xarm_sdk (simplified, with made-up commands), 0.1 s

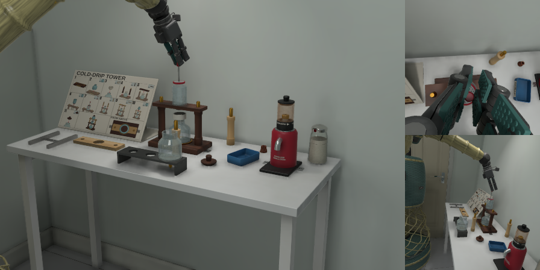R 906 -20 337, 46 11 -88, 23 -97 0, 12. Camera 122 -1739 631, 43 85 -30, 89 -45 0
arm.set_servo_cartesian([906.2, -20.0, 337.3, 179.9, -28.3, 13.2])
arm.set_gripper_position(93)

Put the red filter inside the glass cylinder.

arm.set_servo_cartesian([908.0, -18.7, 330.1, 179.9, -28.3, 13.2])
arm.set_gripper_position(70)
